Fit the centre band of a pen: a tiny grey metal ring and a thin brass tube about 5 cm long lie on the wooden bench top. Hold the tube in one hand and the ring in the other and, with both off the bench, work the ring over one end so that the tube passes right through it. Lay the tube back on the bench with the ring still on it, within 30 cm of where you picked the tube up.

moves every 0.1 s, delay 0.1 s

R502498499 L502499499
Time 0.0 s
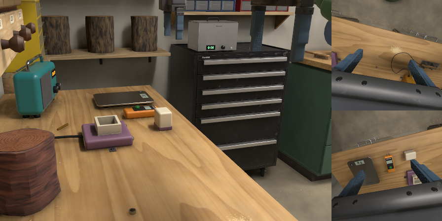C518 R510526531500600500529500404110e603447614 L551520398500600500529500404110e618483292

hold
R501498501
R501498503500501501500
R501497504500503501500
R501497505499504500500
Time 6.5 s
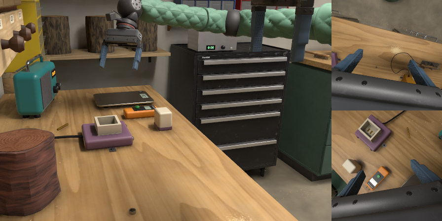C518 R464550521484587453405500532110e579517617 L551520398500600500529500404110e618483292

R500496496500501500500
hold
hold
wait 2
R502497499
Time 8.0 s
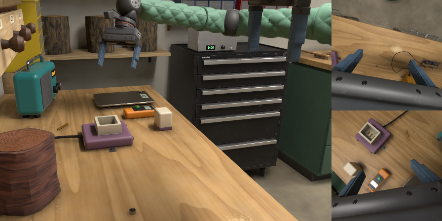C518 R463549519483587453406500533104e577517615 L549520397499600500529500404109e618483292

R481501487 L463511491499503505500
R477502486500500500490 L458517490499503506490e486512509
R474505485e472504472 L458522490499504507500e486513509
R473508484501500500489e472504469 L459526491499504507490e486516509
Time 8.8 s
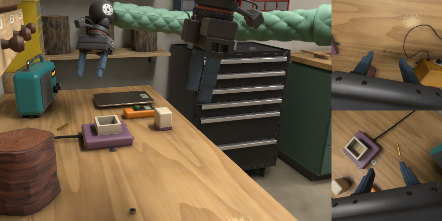C518 R442556508484587453405501533059e560520597 L515538390483599498518501402062e609493297

R481524488 L472540493499503506500
R483525490500500500490 L473541493499504507490
R486528491 L476543494499504507500e490525508
R488529492500501501492 L478543495499503506492
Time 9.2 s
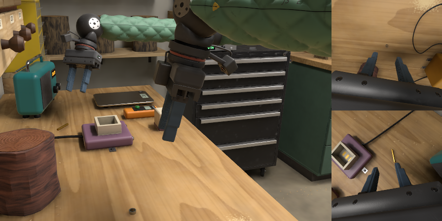C518 R432567503485587452405501532038e554525588 L502556388475597498513501401043e606503299

R491526494e487512478 L480543496499503506500
R493522495 L482541496499503506500
R496517496 L486536496500503505500
R498513498501500500500 L491529497500502504500
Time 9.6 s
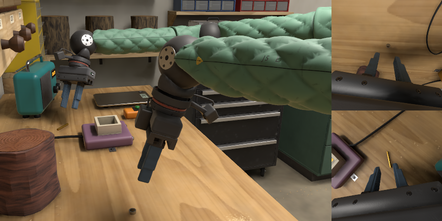C518 R427580500484586452406500533030e551529583 L492575386467594497508500400035e604512301

R499508498 L495519498
R500505498 L498511499500501502500
R500502500 L499504500
R501499500
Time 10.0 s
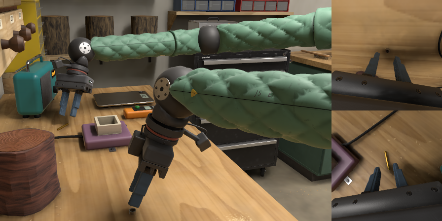C518 R426585499484587453406500533030e550531581 L488585385463593498506500400035e603518302

hold
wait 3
L502498499
L503497498
hold
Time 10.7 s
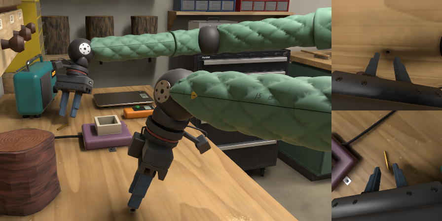C518 R426585499484587453406500533030e550531581 L488586385462593498505500400035e603519302

hold
hold
R497502491 L497504499e492504509
R494506483 L493510499499500500500e489505512
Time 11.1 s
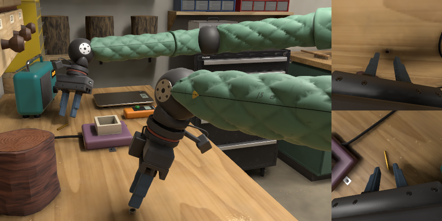C518 R426585499484587453406500533030e550531581 L488585385462593498505500400035e604519301

R496508485500499500500 L495511499
R499508494 L499509499
R501504498 L501504499
R502504499 L502503500
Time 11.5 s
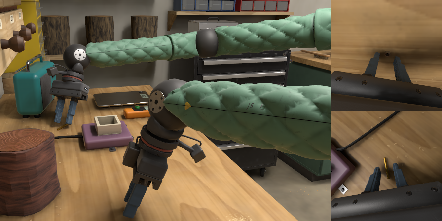C518 R423590494484587453405501532030e548533576 L486590384463593498505500400035e602520303

L502502500
R501499499
hold
R501498499500500500470 L501498499500500500465
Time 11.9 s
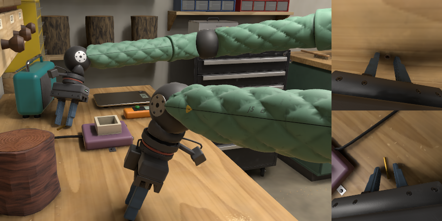C518 R424591494484587453405500532030e548534576 L486592385463593497505499400035e602521303

hold
hold
hold
hold
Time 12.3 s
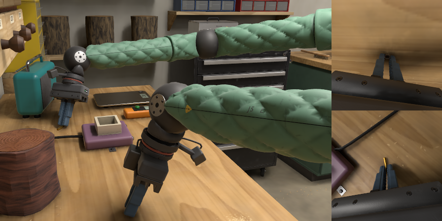C518 R423591494484587453405501532006e548534575 L486592385463593497505499400013e602521303

hold
L501498500
R502493499 L501493500
R502488499 L501486502501499499500
R504480498499500501500 L499479505505496497500
R506473496497500501500 L498474510509493494500
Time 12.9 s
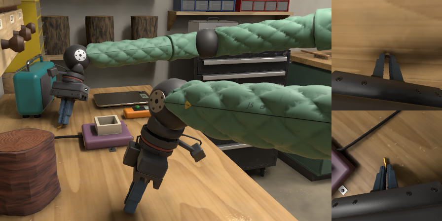C518 R424589494484587453405500532005e548534576 L486589385463593498506500400013e602520303

R513465490494499502500e500495502 L497471515511491493500e487499514
R520461484490498502500e504497508 L495471520512490493500e484498519
R528463477488498502500e507502511 L494472525512491493500e482500522
R533469472488498502500 L493473527512491493500
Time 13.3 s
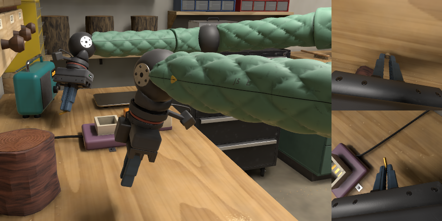C518 R429576490483582445405501531005e551530582 L484578391472596508519514403013e598517307

R537475468489498503500 L492473529512490493500
R538481467489498503500 L491474530512490493500
R540485465489498502500 L492475532512490493500
R539488465489498502500e505511504 L492478532511490493500e480503529
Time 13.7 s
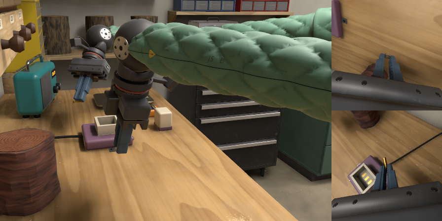C518 R444565477481571432404502528005e557532590 L480566404481596522535528411013e592517315

R540491464489498502500e505511503 L492479533512491493500e481503528
R539492464489498502500 L493481533512491493500
R539494462489498503500 L494484530512490493500
R537495463489498503500 L495488528512490493500
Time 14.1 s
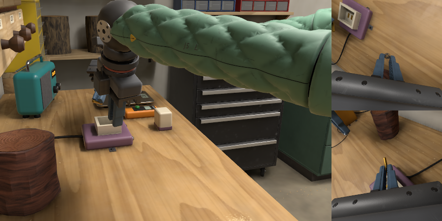C518 R460561462481558421403503525005e561536595 L476558419487592536551537423013e586517324

R534496464488498503500 L496491525512490493500
R530496466487498503500e500522492 L498493521511491493500
R520495473488498502500 L500497515510492494500
R512494480491498502500 L501500512508494496500
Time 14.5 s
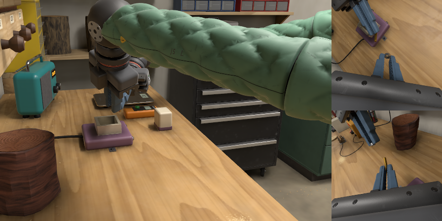C518 R474560447481543412403503522005e563542595 L474554430491586550566543438013e583522330

R505496490 L501500506504497498500
R502497497498500501500 L502499502
hold
hold
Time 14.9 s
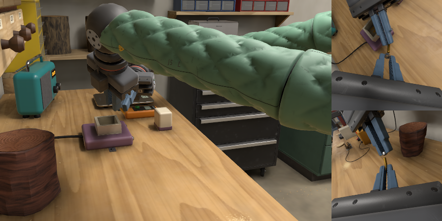C518 R477559442482534408402503521005e563546594 L474555433491583555571544445013e582525331

hold
hold
hold
L502498498
hold
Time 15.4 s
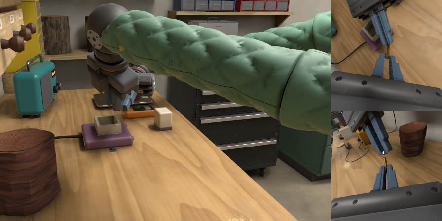C518 R477559442482534408402503521005e563547594 L474555433491583555571544445013e582525331

R502498499
hold
hold
R500498497
R500498496
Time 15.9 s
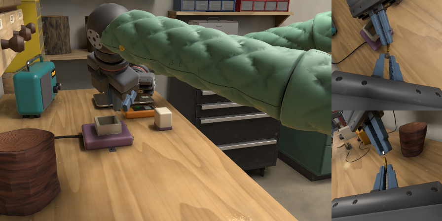C518 R477559442482534408402503521005e563547594 L474555433491583555571544445013e583525330

R500497496
R501497496
R501496495
R501495495
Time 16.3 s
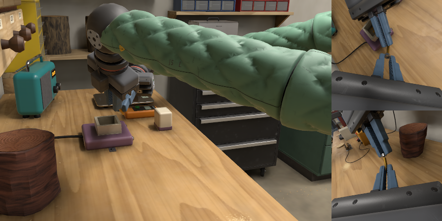C518 R477559440482534408402503521005e562547593 L474555433491583555571544445013e583525330

R500494494
R500493494
R500492493
R500492493
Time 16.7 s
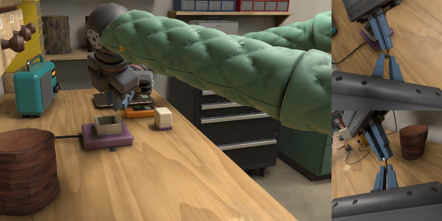C518 R476557438482534408402503521005e561546591 L474555433491583555571544445013e583525330

hold
hold
hold
hold
L501498499500500500514
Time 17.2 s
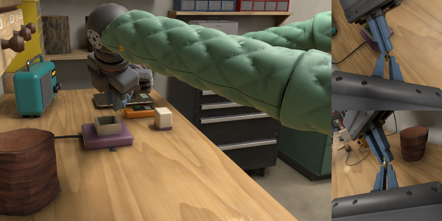C518 R476556437482534408402503521005e560546590 L474555433491583555571544445013e583525330

hold
hold
hold
L502496497
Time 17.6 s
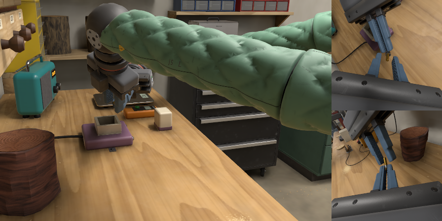C518 R476556437482534408402503521005e560546590 L474555433491583555571544445027e583525331

L502491493e497495504
L501486489e499495502
L501482486e499496502
R499499504503500499500 L503486482500500500512e500497499
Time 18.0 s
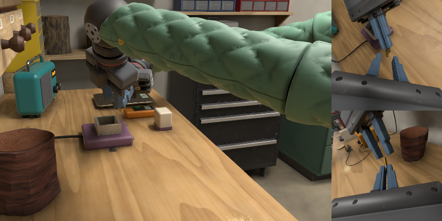C518 R476556437482534408402503521005e560546590 L474551430491583555571544445027e583522329

R493500514507501498500 L506491477
R485501524510502498500e496487500 L508498476500500500523
R477500530511502498500e495484499 L508500481
R472501534511502498500 L506501488
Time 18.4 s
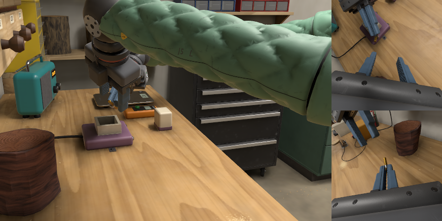C518 R471557444481544412403503523005e560541592 L476548421491583555571544445050e587521323

R470502536511502498500 L503500495
R469502537511502498500
R469503535510502498500
R468504535509502498500
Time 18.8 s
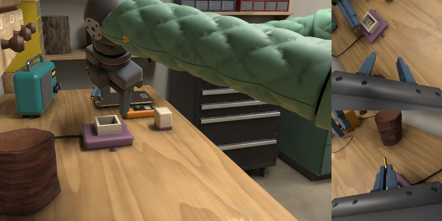C518 R457558460481558421403503526005e559535592 L476549419491583555571544445050e588522321

R468506534509502498500e489494486
R470507532509502498500e487492484
R469510533510502498500
R470514532510502498500 L502499499
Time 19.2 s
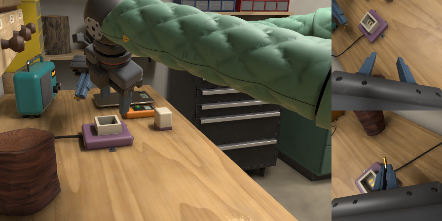C518 R442562475481569430404503528005e556531590 L476549419491583555571544445050e588521321

R471518531510502499500
R472523529510502499500
R475529526511502498500
R481532520510502498500
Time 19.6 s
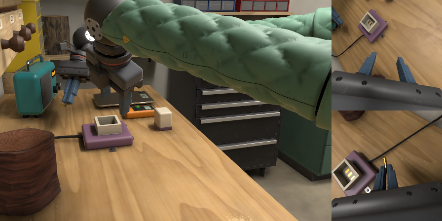C518 R429572489482579441405501531005e552531584 L476549419491583555571544445050e588522321

R488535513e487509476
R494532508502501500500
R499522503
R501512500
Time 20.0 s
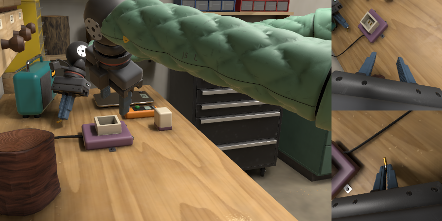C518 R424587494483583447405501533005e549533579 L476549419491583555571544445050e588522321

R501507499
R501504499501500500519
hold
hold
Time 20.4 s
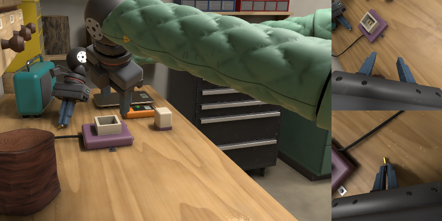C518 R424590494483583448405501532018e549535578 L477549418491583555571544445050e588522321

R502498500
hold
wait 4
R502497500
hold
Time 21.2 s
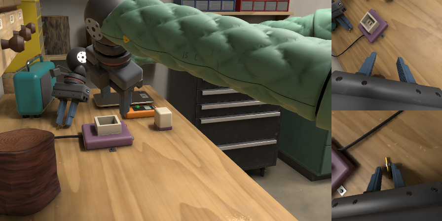C518 R424590494483583448405501532024e549535578 L476549418491583555571544445050e588522321

hold
hold
R503488505
R505476510500500501512
R506464517499500501500
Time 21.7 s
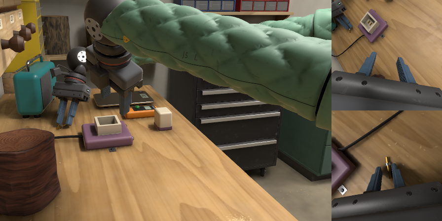C518 R424589495483583448405501532024e550534579 L476549418491583555571544445050e588522321

R508459519499500500524
R508457521e502486506
R508459519500500501512e501487505
R506467515e499491501
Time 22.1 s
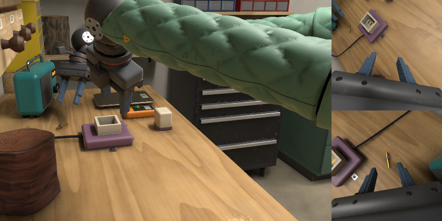C518 R427573504482583447406500533048e553528587 L477549419491583555571544445050e588522321

R505477510
R503487505
hold
R502498499
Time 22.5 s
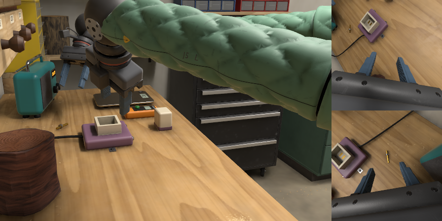C518 R428563509481583447406499533060e555524590 L476549418491583555571544445050e588522321

hold
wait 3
R501498499 L501498499
hold
hold
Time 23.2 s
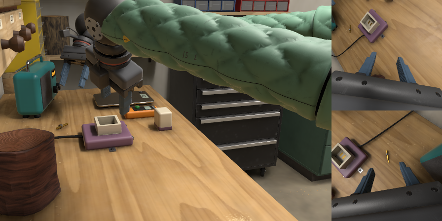C518 R428563509481583447406499533060e555524591 L476549419491583555571544445050e588522321

hold
hold
hold
hold
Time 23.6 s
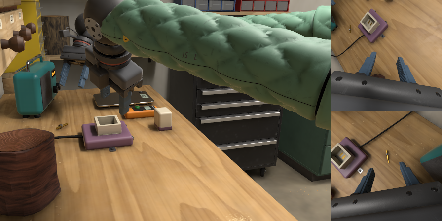C518 R428563509481583447406500533060e555524591 L476549419491583555571544445050e588522321

hold
hold
hold
hold
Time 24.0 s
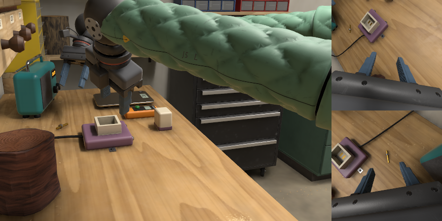C518 R428563509481583447406500533060e555524591 L476549419491583555571544445050e588522321

done
